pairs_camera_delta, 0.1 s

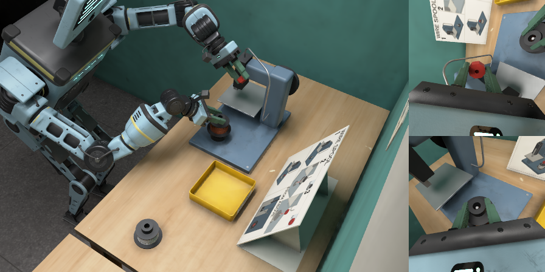R 56 -69 1480, 78 22 58, 28 72 -64, 35. L 129 -201 1402, 62 76 19, -50 19 85, 34. Base. Camera 1164, 4 -68 -74

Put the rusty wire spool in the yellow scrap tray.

R: position x=+1 y=-30 z=-35 rotation rx=+0.0 ry=+0.4 rz=-0.3 grip=-35 | L: position x=-1 y=-1 z=+0 rotation rx=+0.0 ry=+0.1 rz=+0.0 grip=-34 | base forward=+0 left=+0 turn_left=+0.0
